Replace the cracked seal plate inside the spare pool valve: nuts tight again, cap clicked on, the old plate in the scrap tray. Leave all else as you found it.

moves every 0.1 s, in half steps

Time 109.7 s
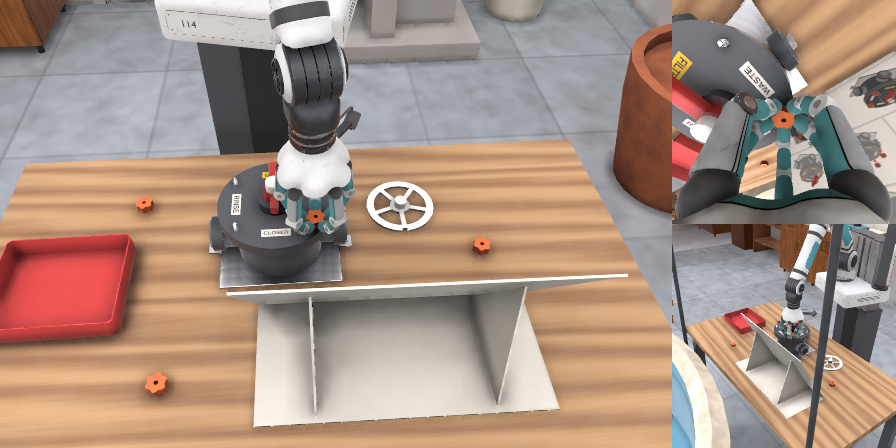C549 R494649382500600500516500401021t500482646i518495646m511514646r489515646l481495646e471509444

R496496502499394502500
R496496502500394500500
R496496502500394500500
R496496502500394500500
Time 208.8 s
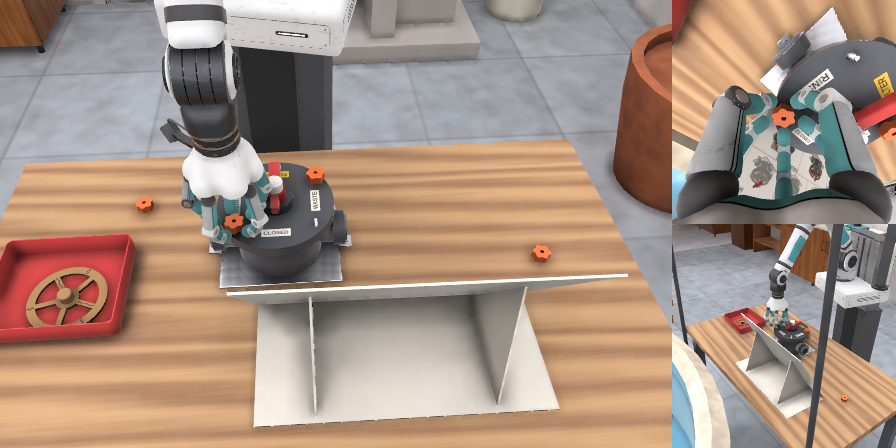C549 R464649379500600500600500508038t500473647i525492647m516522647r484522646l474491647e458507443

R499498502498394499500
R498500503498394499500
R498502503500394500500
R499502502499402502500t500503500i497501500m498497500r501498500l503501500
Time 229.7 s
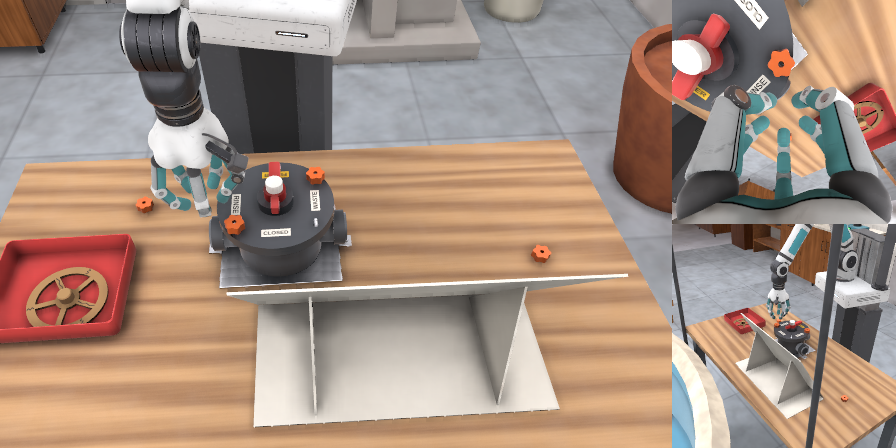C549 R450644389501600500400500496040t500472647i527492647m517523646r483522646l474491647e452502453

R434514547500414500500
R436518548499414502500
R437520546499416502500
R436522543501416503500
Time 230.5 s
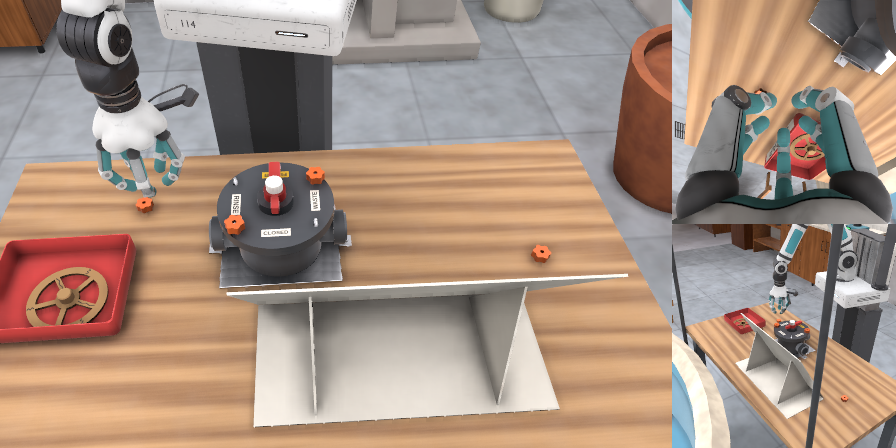C549 R424654407501600500472500404040t500472647i527492647m517523646r483522646l474491647e440503454

R446542540499416502500
R459542529501430503500
R478540517501452503500
R491528506499474502500
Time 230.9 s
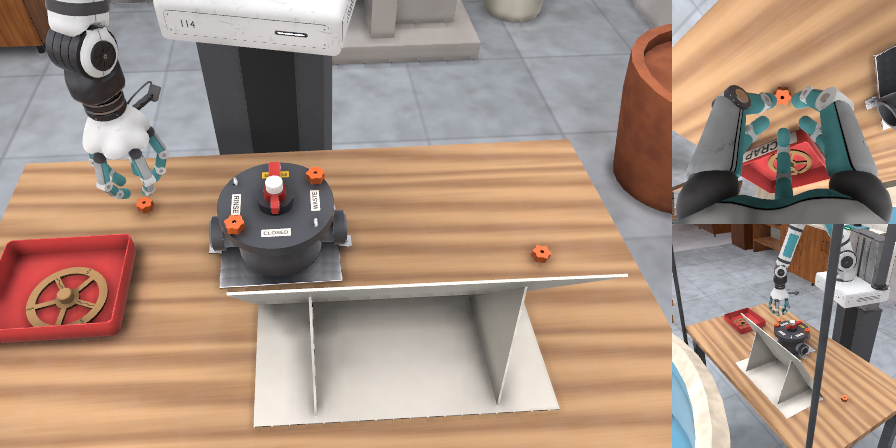C549 R415663413500600500521500402040t500472647i527492647m517523646r483522646l474491647e433507448

R498512503500488500500
hold
hold
hold
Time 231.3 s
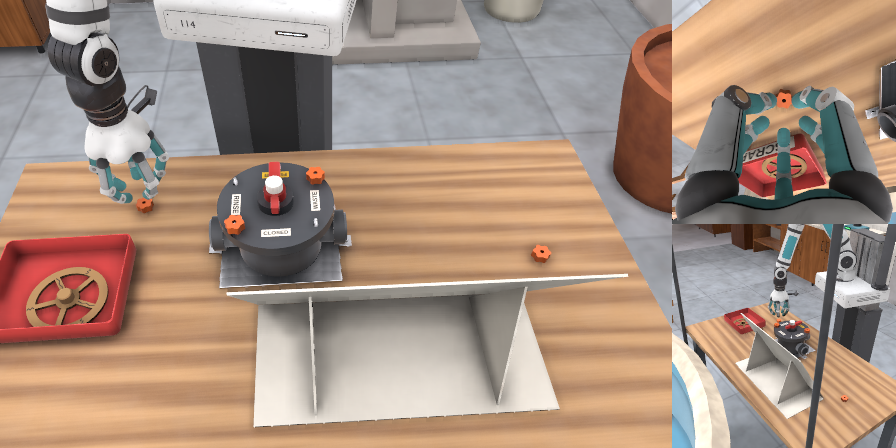C549 R415665413500600500526500404040t500472647i527492647m517523646r483522646l474491647e432508447

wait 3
R501500503
hold
hold
R499500502i499500500
R499514502t500501500m499499500r501499500l501500500
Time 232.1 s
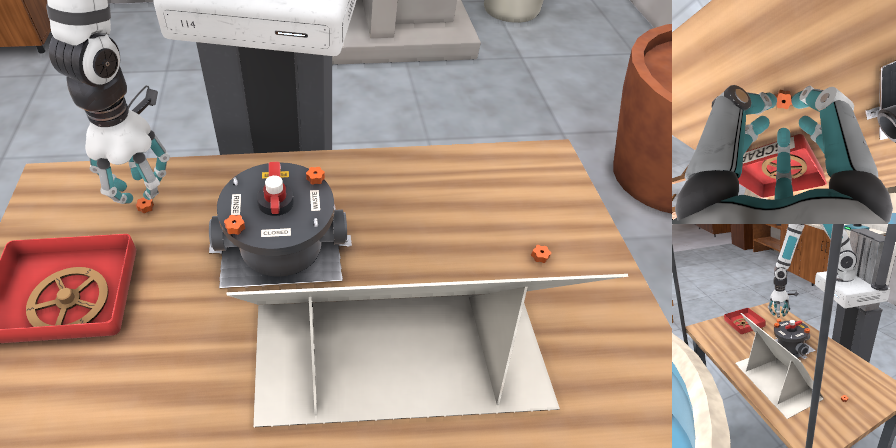C549 R415666413500600500526500404040t500472647i527492647m517523646r483522646l474491647e432508447

R499530502
R499540502
R499540502
R501532503
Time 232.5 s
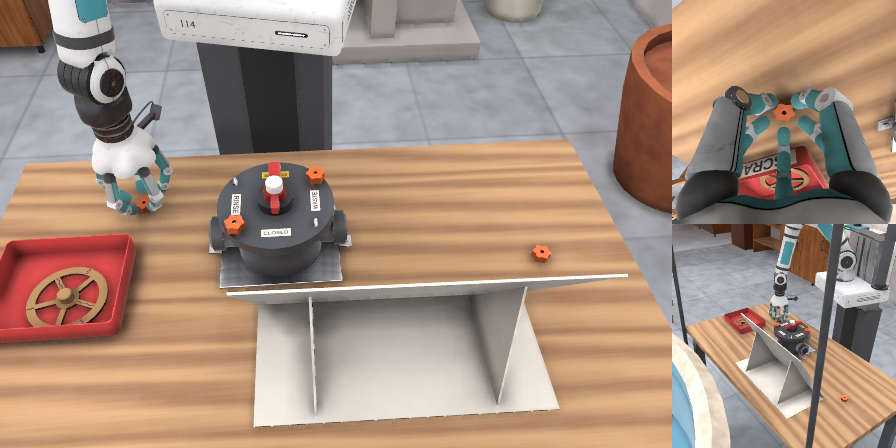C549 R415674413501600500526500404038t500473647i526492647m516522646r484521646l474491647e428513440

R501524503t500502500i498500500m499499500l501501500
R499514502t500505500i495502500m497496500r503497500l505502500
R499508502t500508500i492503500m495494500r505494500l508503500
Rt500505500i495502500m494492500r506492500l510503500
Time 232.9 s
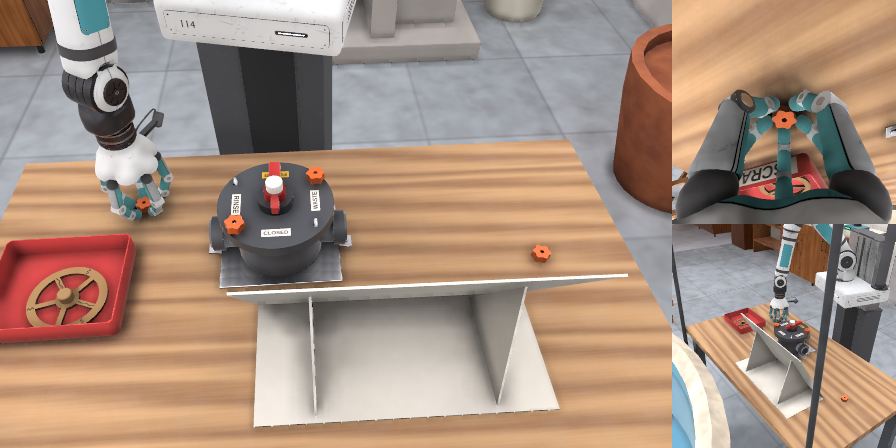C549 R415677413500600500526500403028t500479647i521494647m513518647r487518647l479493647e427516437

Rt500505500i494502500m497496500r503496500l505502500
Rt500501500i499500500m500500499r503496500l501500500
Rt500508496i488504494m493490494r506492495l512504494
Rt500516491i478507486m486481486r513483487l523507486
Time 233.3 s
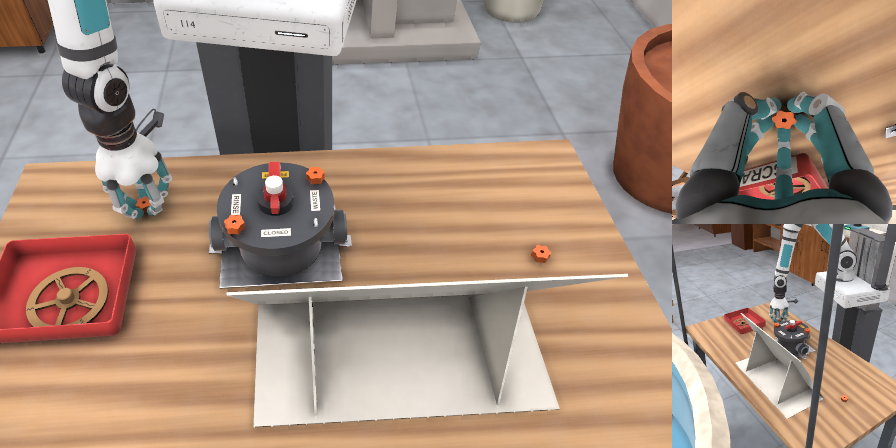C549 R415677413500600500526500403023t500481647i519494647m512516647r489515647l481494647e427516437

Rt500522486i471509479m481475479r517476479l530510478
R502496501t500520487m482476480
R502480501499488502500i472508481r516478481l528511480
R506462501499472502500
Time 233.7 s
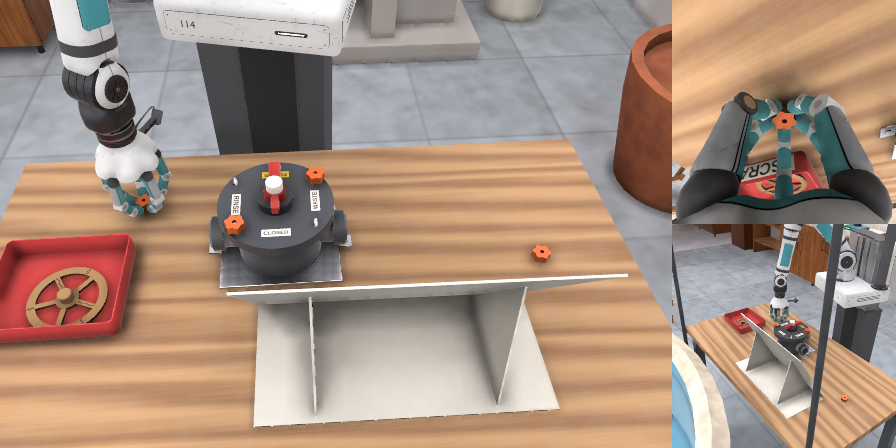C549 R415675413500600500532500405021t500482646i518495646m512515646r490515646l483493646e428515438

R523444497500442500500t500519488i472507481m481477481
R540434492500412500500
R556432489500396500500
R561436488500392500500
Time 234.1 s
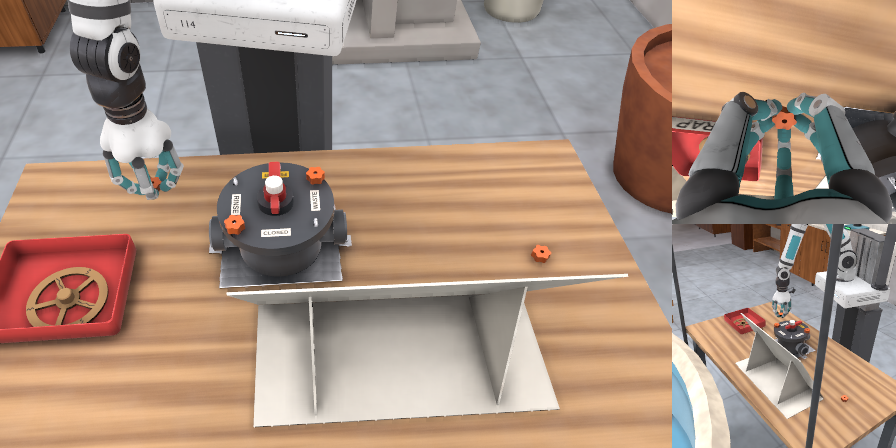C549 R425661411500600499582500443021t500482646i518495646m512515646r490515646l483493646e437506448

R566440488500392500500
R567442487501392498500r516477481l527512480
R569444486501392498500
R572446485500392500500
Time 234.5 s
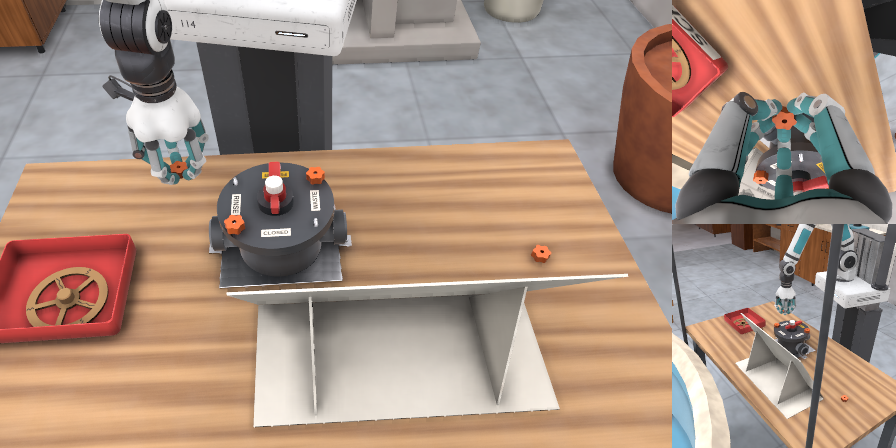C549 R439649408500600500598501520021t500482646i518495646m512515646r490515646l483494646e447500459

R574450486500392500500
R575456485501392498500
R573466483501398498500
R566476484501408498500
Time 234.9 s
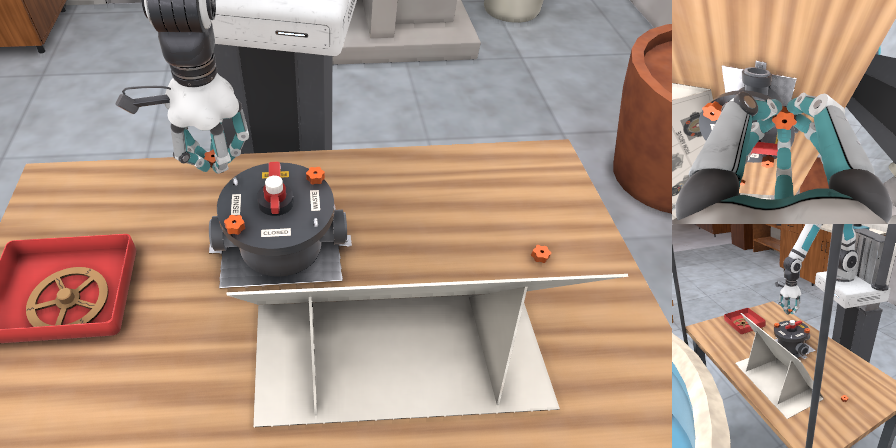C549 R455641404499600500557501582021t500482646i518495646m512515646r490515646l483494646e454497466

R547494489499428497500
R526514495499450497500
R510526499501474498500t500519489i472506481m480478481l527513480
R503528499
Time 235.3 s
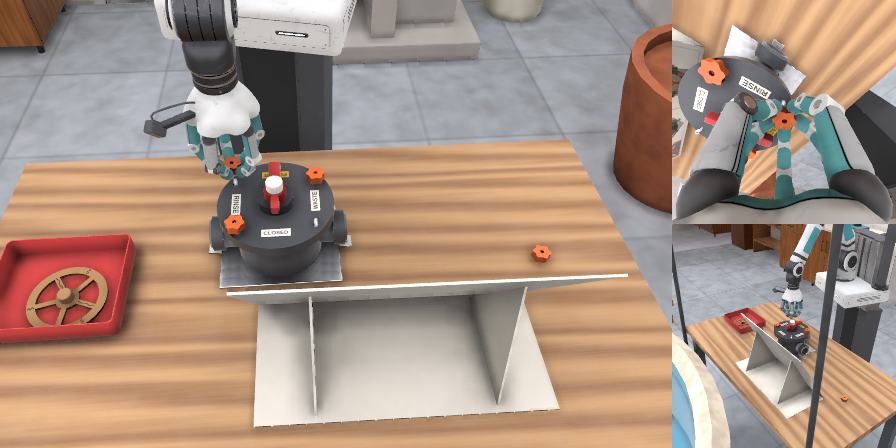C549 R461644403500600500528500596021t500482646i518495646m512515646r490515646l483494646e456498463

R500516500498500499500
hold
R498498503
hold
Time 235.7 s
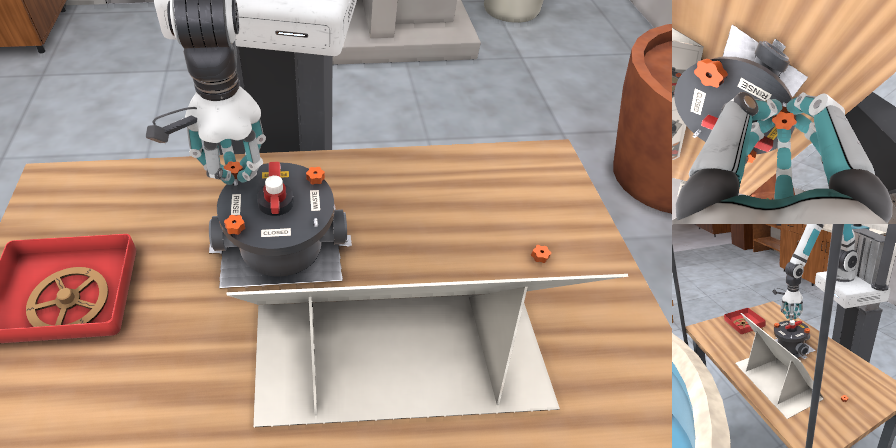C549 R461646403500600500528500596021t500482646i518495646m512515646r490515646l483494646e456499461

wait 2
R497500501
R497504501
R497508501
R497510501i472506481r517477480l526514480
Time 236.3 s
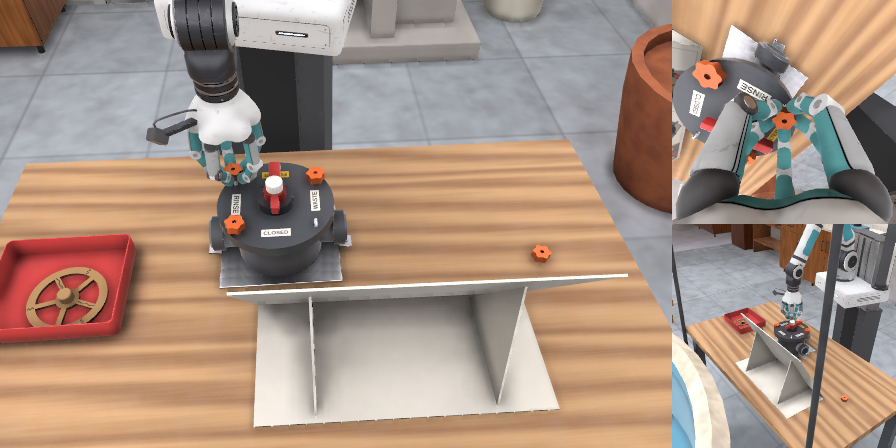C549 R461647403500600500528500596021t500482646i518495646m512515646r490515646l483494646e456499460

R497510501
R499508502
R499508502
R499508502
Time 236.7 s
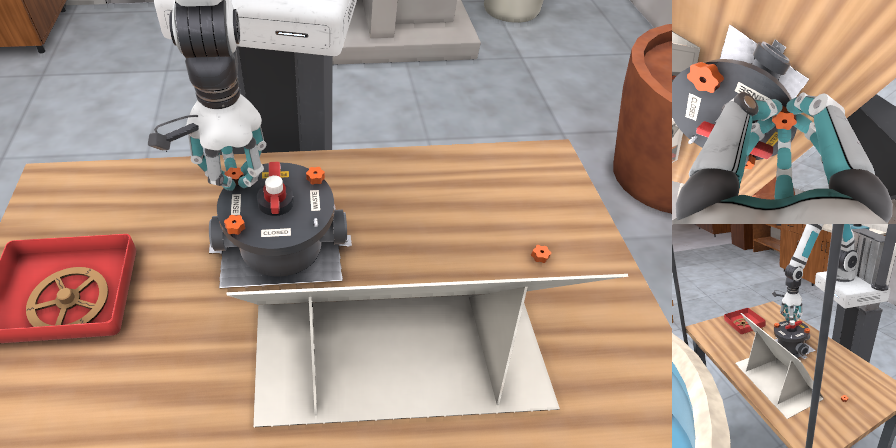C549 R461649403500600500528500596021t500482646i518495646m512515646r490515646l482495646e456500457

R496506502
Rm479479481
R497500501
hold
hold
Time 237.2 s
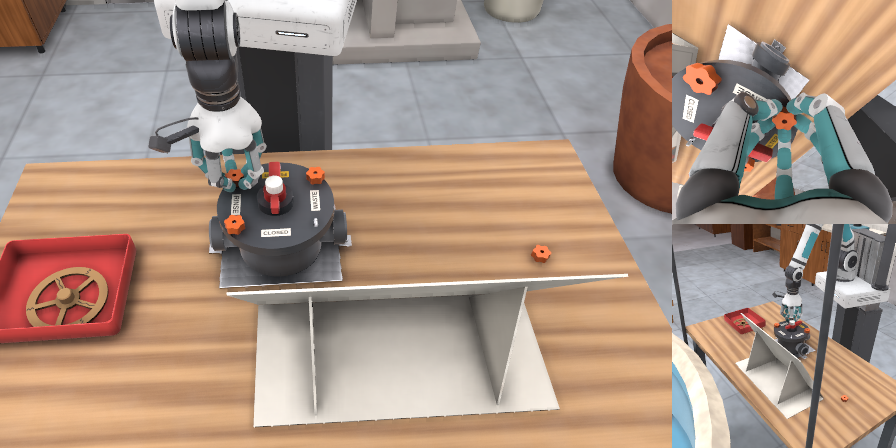C549 R461650403500600500528500596021t500482646i518495646m512516646r490515646l482495646e456501456

R497500501500524500500
R497500501500552500500
R497500501500580500500
R497500501500598500500
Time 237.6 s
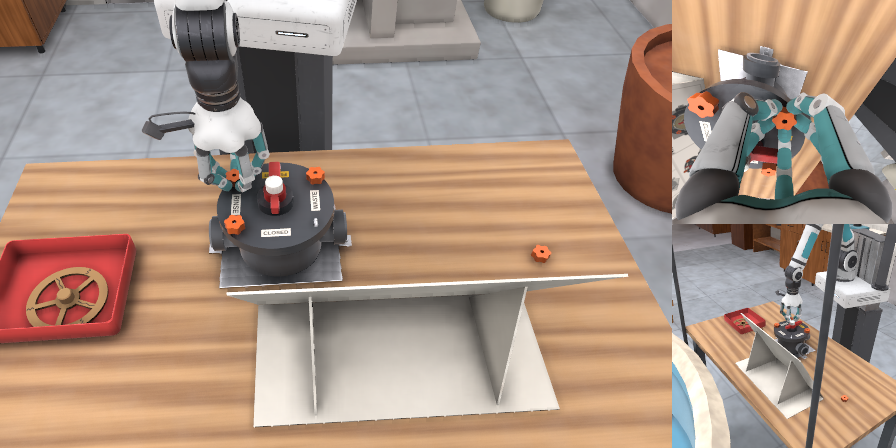C549 R461650403500600500566500575021t500482646i518495646m512516646r490516646l482495646e456501456

R497500501500604500500
R497500501500606500500
R497500501500606500500
R497500501500606500500
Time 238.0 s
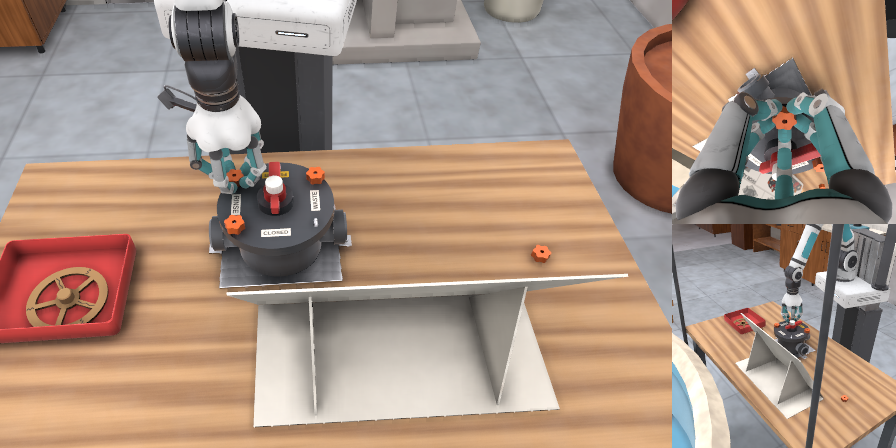C549 R461650403500600500600500507021t500482646i518495646m512516646r490516646l482495646e456501456

R497500501500606500500t501518489m478479481r516476480l527512480
R497500501500606500500
R499500502500606500500
R499500502500606500500
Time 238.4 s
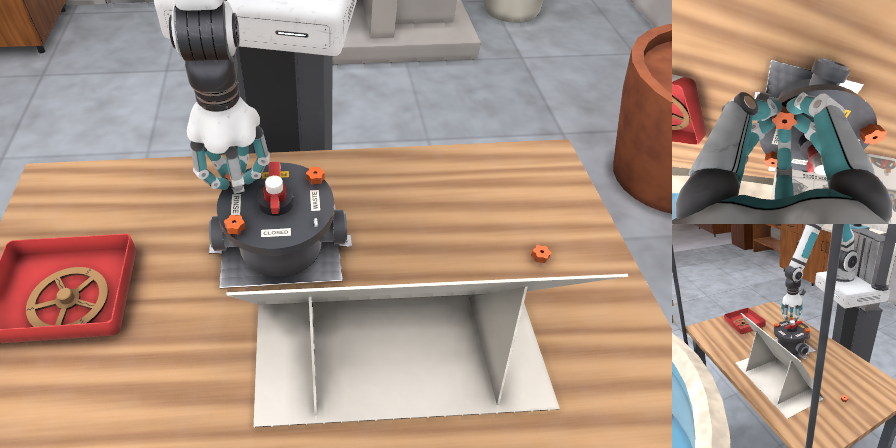C549 R461650403500600500582500443021t500482646i518495646m512515646r490515646l482495646e456501456

R497500501500608500500
R497500501500608500500
R499500502500606500500
R499500502500606500500
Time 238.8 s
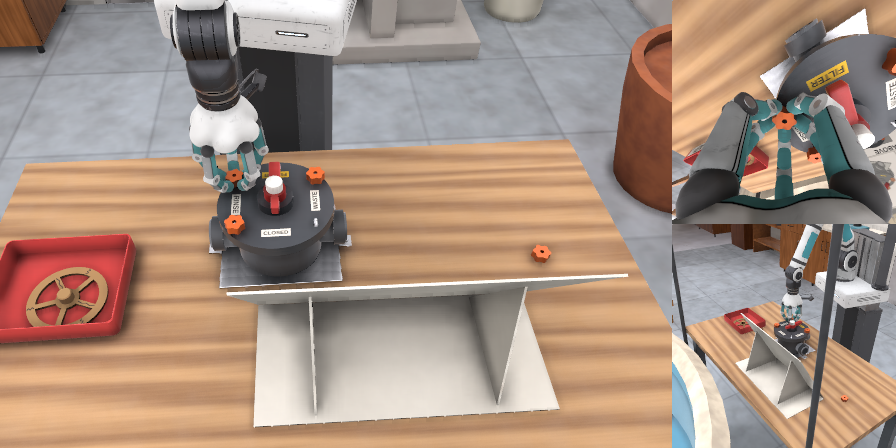C549 R461650403500600500508500400021t500482646i518495646m512515646r490515646l482494646e456501456

R499500502500606500500
R499500502500606500500t501518489m477480481r516476480
R497500501498606499500
R497500501498606499500
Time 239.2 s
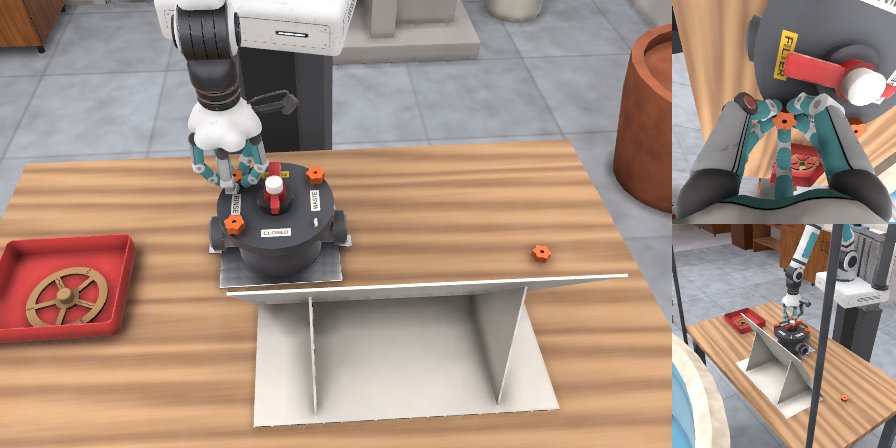C549 R461650403500600499435499424021t500482646i518495646m512516646r489515646l482494646e456501457

R497500501500606500500
R497500501501608498500
R497500501500608500500
R497500501500606500500
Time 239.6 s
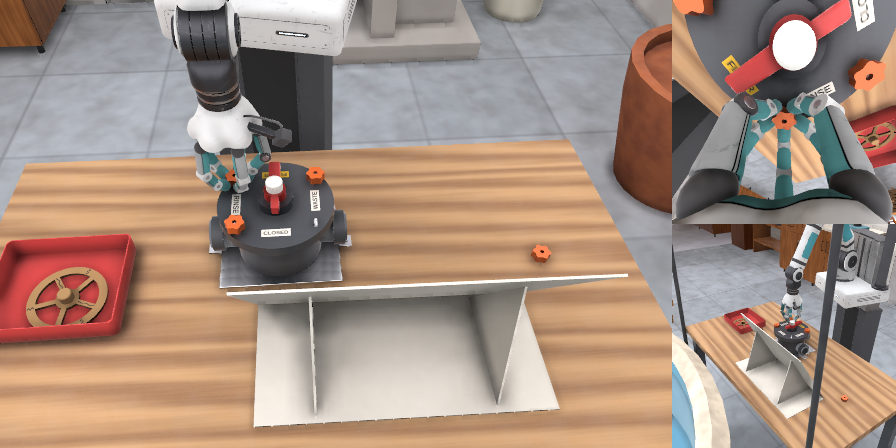C549 R461650403500600500400500492021t500482646i518495646m511516646r489515646l482494646e456501456

R499500502498606499500
R497500501498606499500
R497500501500606500500t501517490i475505484m482480483r516478482l525512482
R497500501500594500500t500508496i488502494m490491494r508489493l512506493
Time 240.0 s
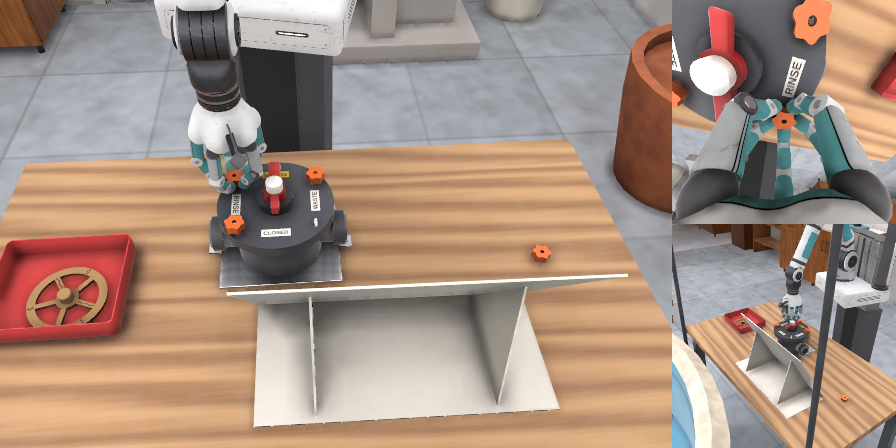C549 R461650403500600500423500564021t500482646i518495646m511516646r489515646l482494646e456501456

R497500501500574500500t500499500i500500501m500500501r501500500l501500500
R497500501500546500500i501500500m500501500r499500500l499500500
R499498502
R499496502498486499500t500500499i501500499m500501499r500500499l500500499
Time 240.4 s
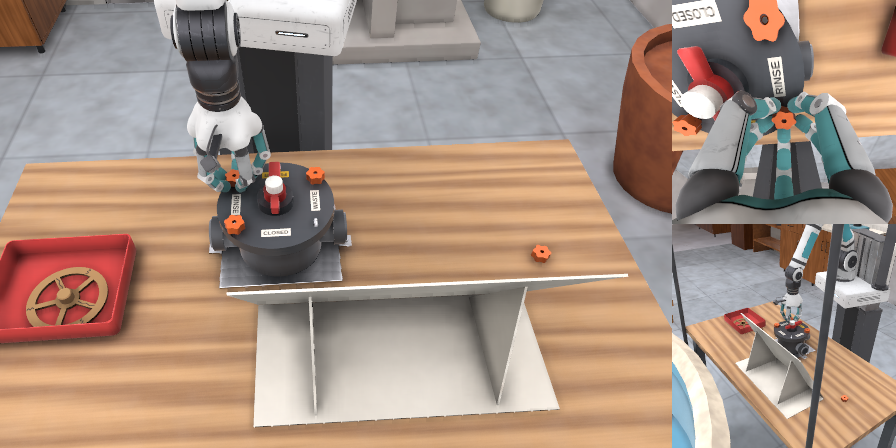C549 R461650403500600500442500582026t500480646i520494647m513517647r488517647l480493647e456501456

R499494502498458499500t500499499i501500499m500501499r499501499l499500499
R497494501500430500500t500494499i505498499m503504499r497504499l495498499
R499496502500408500500t500494501i506497500m503504500r497505500l494499500
R499498502500396500500r497505500l495499500
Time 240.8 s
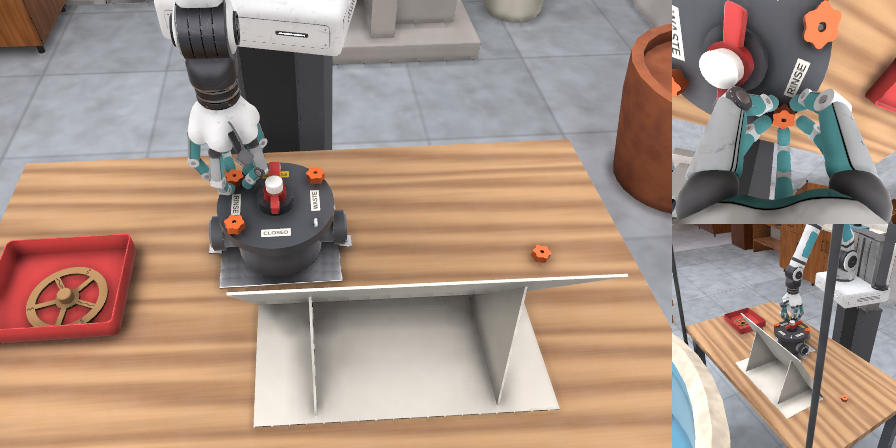C549 R461649403500600500408500539035t500475646i524493646m515521646r485520646l475492646e456500457

R498498503500394500500i502499501r499502501l498500501
R496498502500394500500
R499498502500394500500l501500500
R499498502500394500500
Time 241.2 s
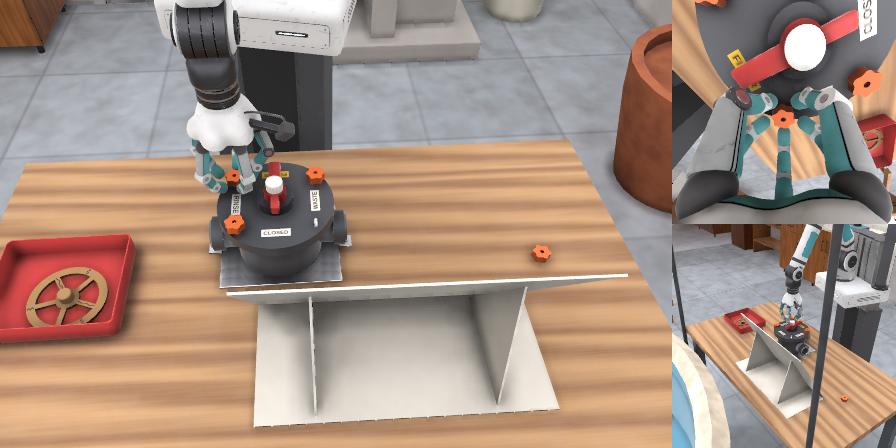C549 R461649403500600500407500463037t500474647i526492647m515521646r484522647l474492647e456500457

R499498502500394500500
R496498502500394500500
R497498501500394500500
R499498502500394500500
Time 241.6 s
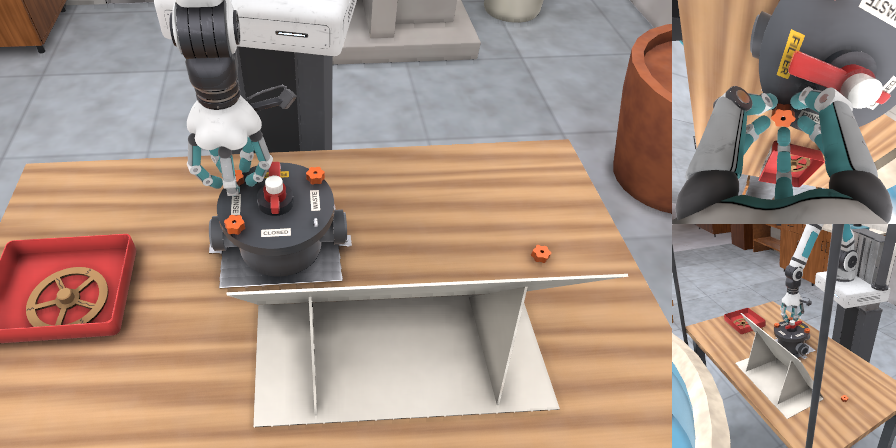C549 R461649403500600500460500408037t500473647i525492647m515521646r484522647l475492647e456500457

R499498502500394500500
R498498503500394500500
R498498503500394500500
R499500502500394500500
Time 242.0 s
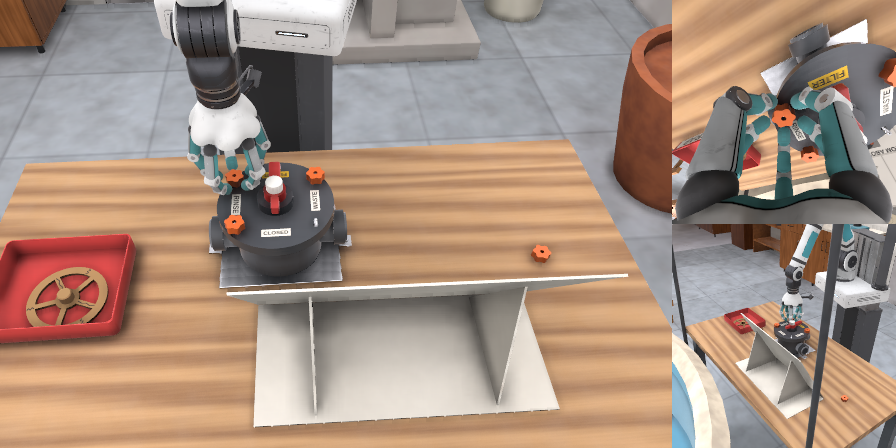C549 R461649403500600500536500407037t500473647i525492647m515521646r484522647l475492647e456500457

R499500502500394500500
R497498501500394500500
R496498502500394500500
R499498502500394500500
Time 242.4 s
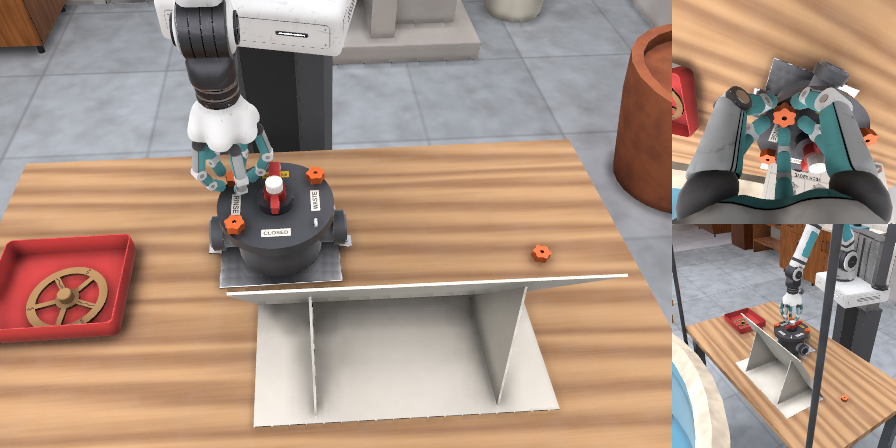C549 R461649403500600500591500459037t500473647i525492647m515521646r484522647l475492647e456500457

R499498502500394500500
R499498502500392500500
R498498503500394500500
R498498503500394500500
